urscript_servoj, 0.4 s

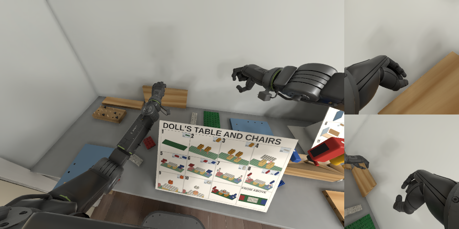R joints 119 65 -114 118 -124 27 -131, 565 -179 1078, 44 25 -86, 75 43 51, 11, tips 15 23 90, 14 56 92, 5 37 62, -8 34 56, -18 33 50. L joints 29 11 -24 80 -58 -17 74, 716 127 924, 88 -6 -46, -46 7 -89, 5, tips 13 -31 104, 17 -49 105, 3 -48 105, -10 -49 102, -23 -51 92. Torso joints 674. Base. Camera 133 9 1344, 68 8 -73, 12 -99 0
servoj([2.0705, 1.1429, -1.9967, 2.0660, -2.1603, 0.4792, -2.2834]) # right
rq_move(221) # right
set_thumb([0.015, 0.023, 0.090]) # right
set_index([0.014, 0.056, 0.092]) # right
set_middle([0.005, 0.037, 0.062]) # right
set_ring([-0.008, 0.034, 0.056]) # right
set_little([-0.018, 0.033, 0.050]) # right
servoj([0.5135, 0.1924, -0.4231, 1.3981, -1.0118, -0.2894, 1.2923]) # left
rq_move(238) # left
set_thumb([0.013, -0.031, 0.104]) # left
set_index([0.017, -0.049, 0.105]) # left
set_middle([0.003, -0.048, 0.105]) # left
set_ring([-0.010, -0.049, 0.102]) # left
set_little([-0.023, -0.051, 0.092]) # left
set_torso([0.674])
set_base([0.000, 0.000, 0.0000])

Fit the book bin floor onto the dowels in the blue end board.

servoj([2.0714, 1.1434, -1.9973, 2.0656, -2.1579, 0.4779, -2.2855]) # right
rq_move(220) # right
set_thumb([0.015, 0.023, 0.091]) # right
set_middle([0.005, 0.037, 0.063]) # right
set_ring([-0.009, 0.034, 0.055]) # right
servoj([0.5101, 0.1403, -0.3934, 1.3740, -1.1134, -0.2981, 1.3636]) # left
rq_move(234) # left
set_thumb([0.013, -0.030, 0.104]) # left
set_index([0.018, -0.048, 0.105]) # left
set_base([0.000, 0.000, -0.0003])
